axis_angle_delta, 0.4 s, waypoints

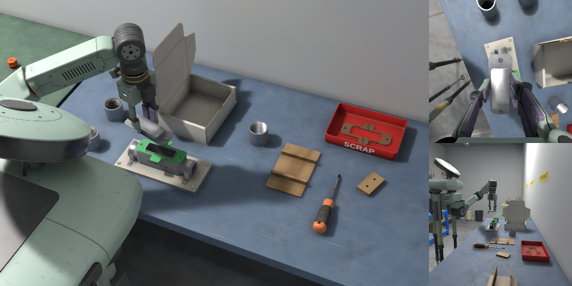R 555 53 181, 0 0 -100, 97 -25 0, 37. Base. Camera -343 -625 1249, 61 32 -72, 43 -90 -5

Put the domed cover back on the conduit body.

position: 0.0 0.0 0.0; gripper: 0.0
base: 0.0 0.7 0.0
